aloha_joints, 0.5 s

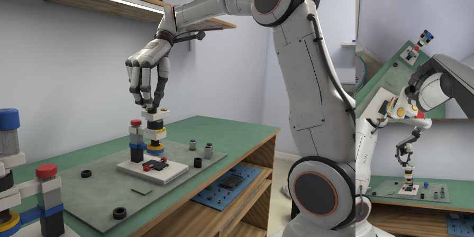R joints 3 16 76 -8 125 -155, 549 93 248, 3 2 -100, -33 94 1, 20, tips 21 45 176, 34 87 179, 9 85 177, -14 58 82, -30 58 75. Torso joints 328. Base. Camera -117 462 359, 80 -56 -21, -57 -82 1
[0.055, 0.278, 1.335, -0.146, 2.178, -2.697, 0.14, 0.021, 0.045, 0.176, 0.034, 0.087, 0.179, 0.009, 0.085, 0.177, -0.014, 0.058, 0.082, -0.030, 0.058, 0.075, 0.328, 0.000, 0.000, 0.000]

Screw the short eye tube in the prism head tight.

[0.098, 0.086, 1.577, 0.136, 1.730, -2.126, 0.03, 0.023, 0.050, 0.175, 0.033, 0.082, 0.177, 0.009, 0.085, 0.177, -0.015, 0.060, 0.083, -0.030, 0.058, 0.075, 0.328, 0.000, 0.000, 0.000]
